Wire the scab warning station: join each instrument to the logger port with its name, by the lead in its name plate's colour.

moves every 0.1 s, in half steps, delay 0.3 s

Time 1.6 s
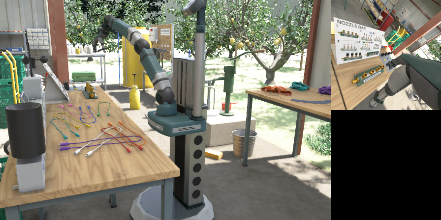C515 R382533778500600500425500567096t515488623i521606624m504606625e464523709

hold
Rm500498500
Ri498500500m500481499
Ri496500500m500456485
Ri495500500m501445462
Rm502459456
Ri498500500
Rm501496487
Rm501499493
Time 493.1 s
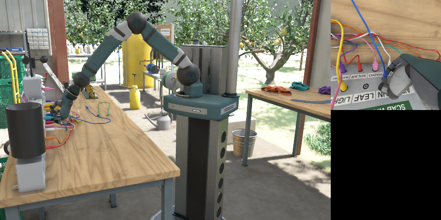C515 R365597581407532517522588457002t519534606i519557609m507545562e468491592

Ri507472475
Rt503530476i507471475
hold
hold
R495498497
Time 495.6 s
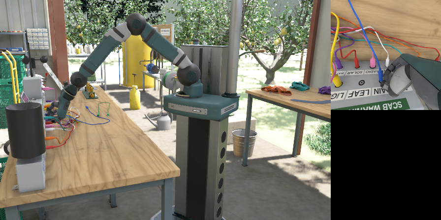C515 R363596577406531515523588459000t518543605i519551607m506544563e467493591

R542496516m500500502
R544492517500502500500t501505496i501494495m500500502
R544492517t500498499i500502498m500498504
R536492514t500487502i498514500m500498505
R525494509t500487502
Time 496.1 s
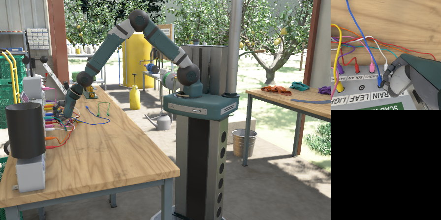C515 R371596579406532516523588459000t518542605i519551608m506544567e471489592

R511498505m500500502
R503500502m500501502
Rm500502503
hold
hold
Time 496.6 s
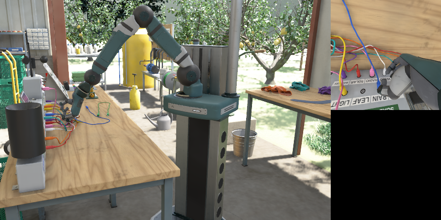C515 R377594582407532516523588459009t518529606i518564608m506542572e476484593

R504492501492510497500
R507486500483520496500
R511480502479528496500
R511478502477530495500
R509480501476530494500
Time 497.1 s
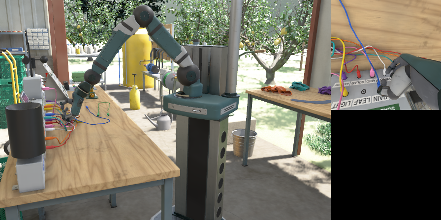C515 R378593582408533519522586455011t518529607i517565608m506544574e476484593

R506484499476532494500
R504490501476532494500
R502492501477530495500
R499494502478530493500
R499494502478530493500
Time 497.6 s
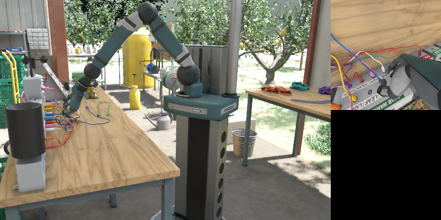C515 R381589583417543535511574434011t518529607i517565608m506544574e480481594

R500496500477532495500
R500496500477532495500
R497494501477532495500
R497496501477530495500
R497498501479530496500
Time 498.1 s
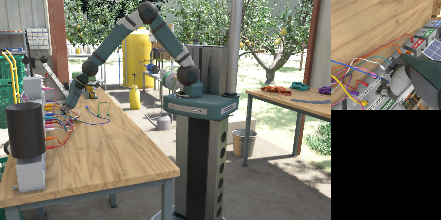C515 R381588584431556546494559419011t518529607i517565608m506544574e481481594

R497498501479530496500
R496498502477532495500
R496498502478532493500
R497498501478532493500
R497498501479532496500
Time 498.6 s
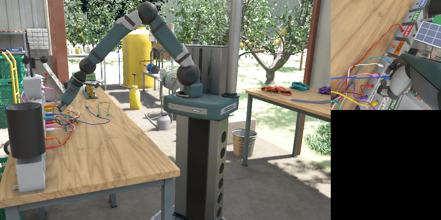C515 R381588584447568551473543414011t518529607i517565608m506544574e480481595

R498498503479532496500
R497498505479532496500
R495500504479532496500
R496500502479532496500
R496500502479532496500
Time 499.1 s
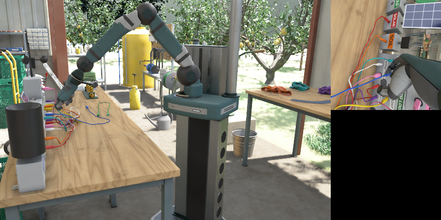C515 R381588585465580549450529418011t518529607i517565608m506544574e479481595

R498498503479532496500
R497500505479532496500
R495500504479532496500
R495500504479532496500
R497500505479532496500
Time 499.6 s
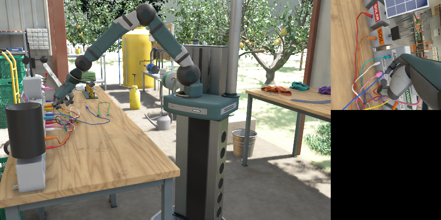C515 R381588585482589541429517432011t518529607i517565608m506544574e478482596

R498502506479532496500
R498502506479532496500
R498500503481532497500
R498500503481532497500
R497500505479534496500
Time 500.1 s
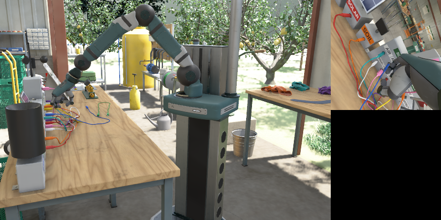C515 R380589586495596527412509453011t518529607i517565608m506544574e477483597

R496502507478534497500
R496502507479534499500
R498502506481532497500
R499502504481532497500
R499502504481532497500
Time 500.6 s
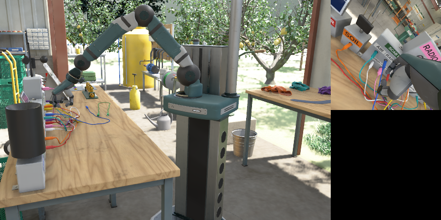C515 R380589586504600509402505479011t518529607i517565608m506544574e477483598

R498502506479534499500
R498502506479534499500
R498502506481532497500
R498502506481532497500
R497502505481534497500
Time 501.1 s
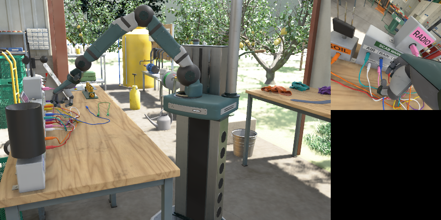C515 R380590587506599489400507507011t518529607i517565608m506544574e476483600

R498504503479534499500
R498504503479532499500
R499504504482530498500
R499502504488520497500
R499500502496508499500
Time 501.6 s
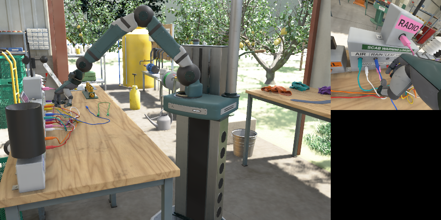C515 R379590587502595470407513534011t518529607i517565608m506544574e476484600

hold
hold
R500502500491512499500
R499504502485526497500
R498504503481532497500
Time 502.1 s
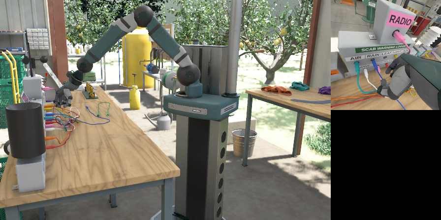C515 R379591587499593463411516544011t518529607i517565608m506544574e476484601

R498504503479534499500
R498504503479534499500
R498506503479534499500
R496506502481534497500
R494506501481534497500
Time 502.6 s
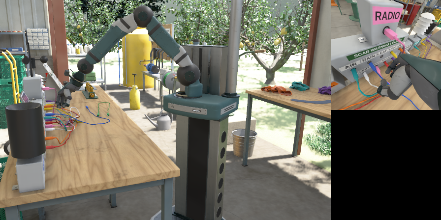C515 R378591587490587452424525560011t518529607i517565608m506544574e475484601

R491506499479532499500
R491506496479532499500
R489506495479532499500
R484508495479532499500
R484508495481530497500
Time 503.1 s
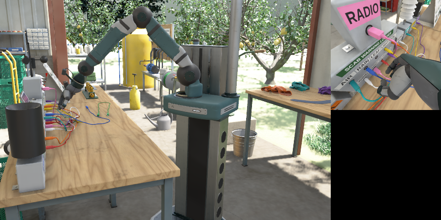C515 R376592587476577441444539574011t518529607i517565608m506544574e474485601

R484508495482528498500
R487506494485524497500
R489504495487520498500
hold
hold
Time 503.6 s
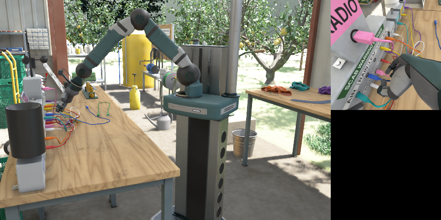C515 R371594585461568437466553578011t518529607i517565608m506544574e472487600

R502500501500500500500
hold
R500500500
hold
hold
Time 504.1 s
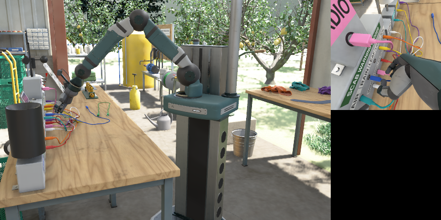C515 R370594585457565437471556578011t518529607i517565608m506544574e471488600

hold
R494508491
R487514484500498500500
R484518480500496500500
R486516481
R489514483500498500500
R490512486500498500500
hold
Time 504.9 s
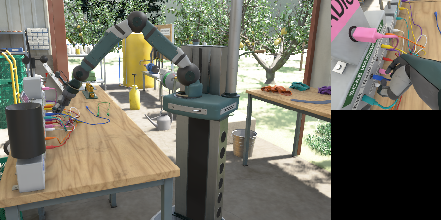C515 R368596582458565437470556577011t518529607i517565608m506544574e469490599

hold
hold
Rt500505500i501495500
hold
Ri501495500
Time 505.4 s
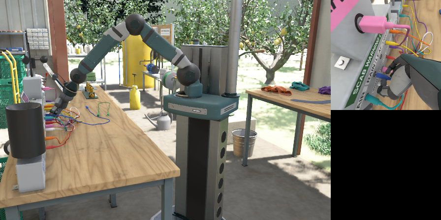C515 R366599580459565436469556577011t518529607i517565608m506544574e466493598

Rt500499500i500495500
Rt500497499i500495500
Ri500495500
Rt500498500i500497500
Rt500503500i500499499m500500499
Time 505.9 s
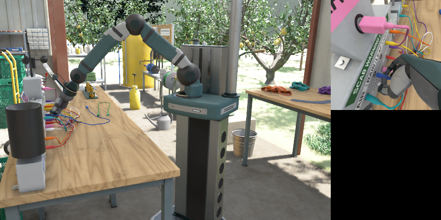C515 R366599580459565436469556577004t518532607i518558608m506544575e466493598

Rt500505499i500498498m500500497
Rt500504499i500499499
Ri500497499m500500497
Rm500500497
Rm500500497
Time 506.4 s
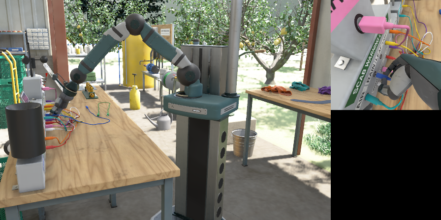C515 R366599580459565436469556577003t518532606i519556608m507544573e466493598

Ri501497498m500500497
Rm500500497
hold
Rt500502499
R499498497t500506497i501493496
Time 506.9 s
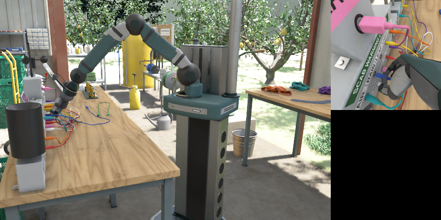C515 R366599580459565436469556577002t518533606i519556608m507544568e466493598

R501496496t501513493i502487492
R498494496t502519489i504481487m500500499
R493494496t502520488i504479485m500501498
R490496493500498500500t503523485i505477482m500500497
R488496492t504525483i506475479m500501498
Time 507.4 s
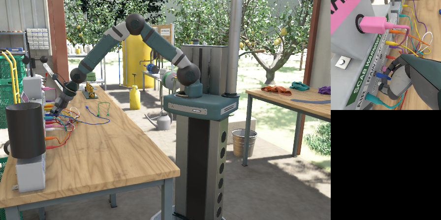C515 R366598579459565436470557577001t518534606i519556608m507544567e467493597

R485496493t505527480i507473475m500500498
R484494492
R484496492
R482496491i507473476
hold
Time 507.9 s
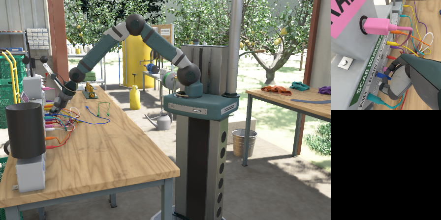C515 R366598579460565436470557577001t517535606i518557609m507545563e466493597

R487496494
R484496495
R484498495
hold
R484498492501498503500
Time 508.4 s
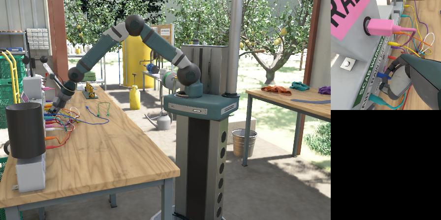C515 R365598579460565436470557577000t517536606i518557609m507545563e466494597

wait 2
R492498495500500500500t502515491i503484490
R498500499t500499500i500499500
R500500500t500498500i500502500
Rt500496500i499504500
R500500500500500500500t500493501i499508499m500499503
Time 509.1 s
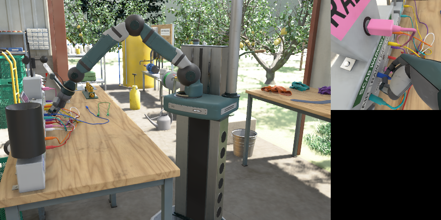C515 R365598579460565436470557577000t517536606i519557609m507545563e466494597

R502496504t500493501i499507499m500499506
R511482517500502500500t500498500i499504499
R524468530500506500500i500500499m500500506
R547460542500508500500i500499500m500500506
R569458547500508500500
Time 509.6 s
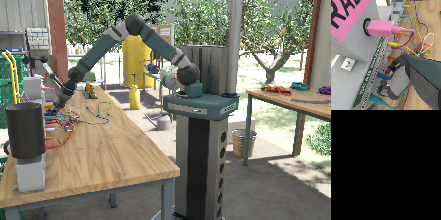C515 R365597579460565436470557577012t517528606i517565608m507544567e466493597

R587460549501506498500
R594464547503506499500t500498501i500502500
R596464550
R591462554507500500500t500498500
R578460563512494500500
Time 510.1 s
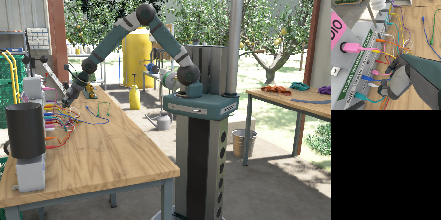C515 R380587590456565439474557578010t517529606i517565608m507543574e478482602

R561462571519488500500
R533472574523480501500
R506482575527474499500
R484490573527472499500
R473494571527472499500
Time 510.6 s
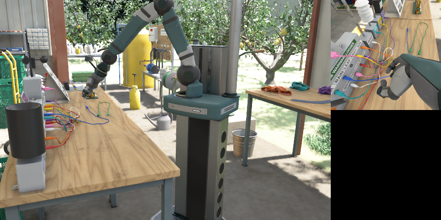C515 R400578606457570443470548582013t517527606i517567608m507544574e498471606

R471496570527472499500
R471498570527472499500
R470498571527472499500
R470498571528472497500
R470498571527472496500
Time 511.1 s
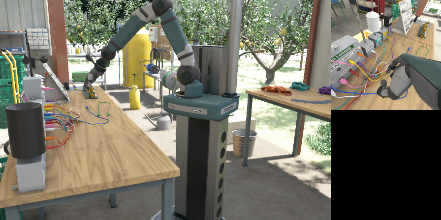C515 R396576624471583453450529582013t517527606i517567608m507544574e497471610

R469500570527472496500
R468500572527472496500
R469500573527472496500
R470498571527472496500
R470500571527472496500
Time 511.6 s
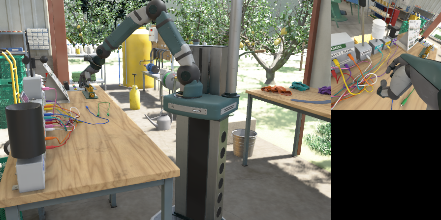C515 R388576642484594468431513572013t517527606i517567608m507544574e490476616

R470504571526472493500
R472508572526472493500
R474512574526472493500
R475518575526472493500
R477526576526472493500
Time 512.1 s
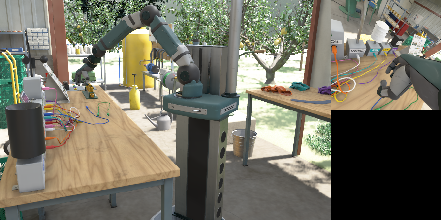C515 R381577660495599488416503554013t517527606i517567608m507544574e482482623

R477532576527472491500
R480536575527472491500
R481542576527474491500
R484550576527474491500
R486556577525474490500
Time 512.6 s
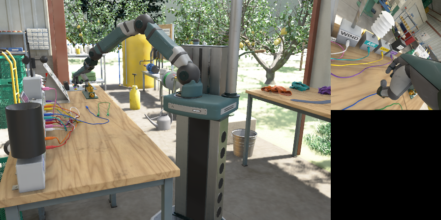C515 R375583680503599511405499531013t517527606i517567608m507544574e474492632

R490558574526474489500
R493560574526474489500
R496560572526474489500
R500560567525474490500
R502556559523478491500
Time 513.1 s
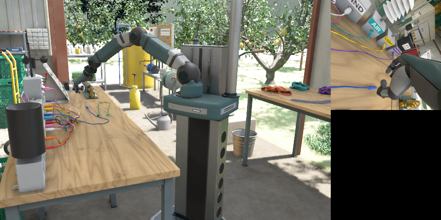C515 R371596700507594534400504509013t517527606i517567608m507544574e466506641

R503548550520480491500
R504538541516484494500
R504528531512488496500
R502514516507494497500
R501504506
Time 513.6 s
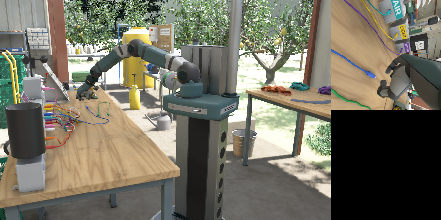C515 R371610716506584553401513490013t517527606i517567608m507544574e462522649

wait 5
R500500500
hold
hold
hold
R502508489506500509500
R505516482511498517500
R507522474515498521500
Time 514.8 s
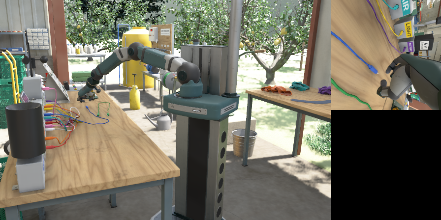C515 R371613719506582557402516487013t517527606i517567608m507544574e462526650

R506524476515498521500
R503528481511498517500
R502532489506498509500
R501528496
R501522498
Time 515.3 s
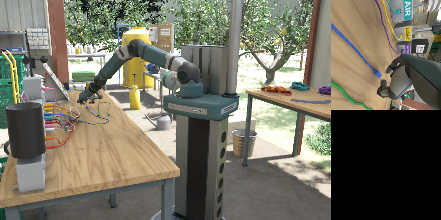C515 R372616715494577564401504487013t517527606i517567608m507544574e463521649

hold
hold
R500504500500500500500t500505500i500495500
hold
hold
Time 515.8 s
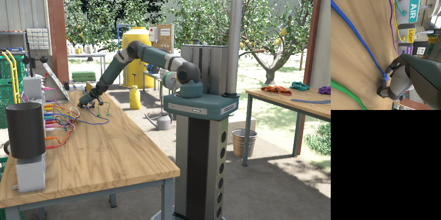C515 R372622714491574566401500486013t517527606i517567608m507544574e462524649

Ri501495500
Ri501495500
Rt501501500i501495500
Rt500502500i500495500
Rt500503500i500495500
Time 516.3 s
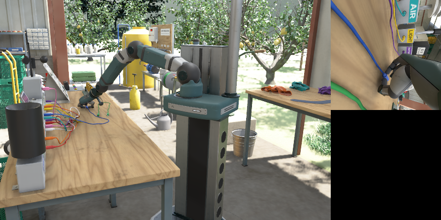C515 R372622714490574566401500486006t517532606i518563608m507544574e461524649

Rt500500499i500499500
Rt501502498i501498498m500500498
Rt501504498i501496497m500500497
Rm500500497
Rt500504499i501495498m500500497
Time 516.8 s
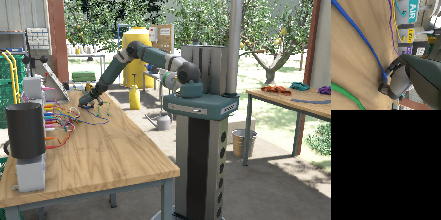C515 R372622714490574566401500486003t517533606i518558608m507544574e461524649

Rm500500497
Rm500500497
Rm500500497
hold
R502500501t501507497i501492497m500500497
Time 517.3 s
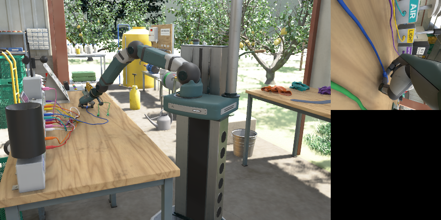C515 R372622714490574566401500486002t518534605i519558607m507544569e461524649

R502480501t502516492i503484491m500501498
R502456497t503526483i505476482
R499434476501496498500t503524485i505478484m500501499
R496426447502490497500t502521487i504480486m500501497
R497434420502486494500t502517490i504483489
R501448403502484494500t501516490i503484489
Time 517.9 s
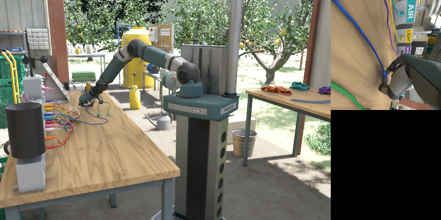C515 R372618714491575566401500486002t518534606i518558608m507544565e462521648

R507456397502482494500t502519488i504481487
R512458393502482494500t503522486i505479485
R518462392500482493500t503525483i505477482m500500501
R523464391500482493500t503527480i506475479
R529466393503482492500t504529477i507473476
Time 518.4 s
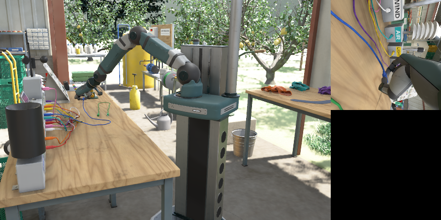C515 R372603694486574566403504474002t518535607i519558608m507545562e466504638

R532468392503480492500
R532474392503480492500
R530478391502480494500
R529484390502478494500
R528486387502478494500
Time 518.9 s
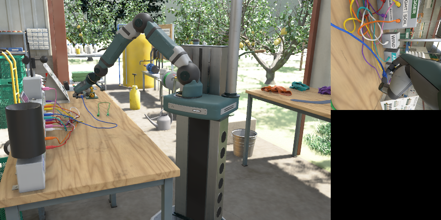C515 R378594667479573565409510459002t518535607i518558608m507545563e474489625

R526490386502476494500
R525492385503476495500
R522494385503474495500
R520496384503474495500
R523500384503474495500
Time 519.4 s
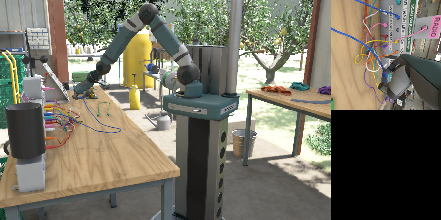C515 R386589639470573562420516443002t519535607i518558608m507545563e482480613

R526500386502474497500
R534500386502474497500
R537498388503472495500
R543500390503472495500
R546500392503472495500
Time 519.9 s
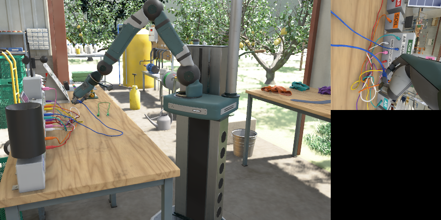C515 R391589611459572556435520427002t519535607i518558608m507545563e487476604

R554502395503472495500
R559500395504470498500
R563500400504470498500
R567502400505470496500
R563504400505470496500
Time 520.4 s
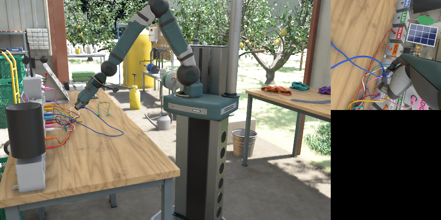C515 R402588584449572547456525414002t519535607i518558608m507545563e494473596

R553506396505468496500
R539508389505468496500
R523508384505470496500
R507512383504472498500
R495514382504474498500
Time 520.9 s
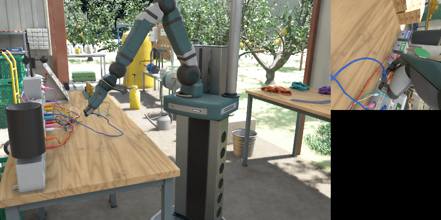C515 R417589559440571536481530407002t519535607i518558608m507545563e500471590

R488518383504476498500
R484520382504478498500
R486522386504480498500
R490524386503480499500
R498526386504480501500
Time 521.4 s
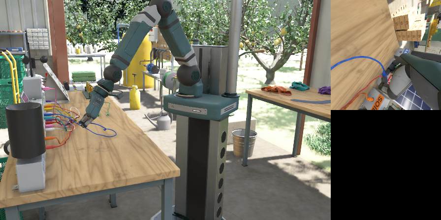C515 R418592531434571524504535406002t519535607i518558608m507545563e495476579

R503528385504480501500
R511528388504480501500
R517532389504480501500
R521534394503482499500
R520536399503482499500
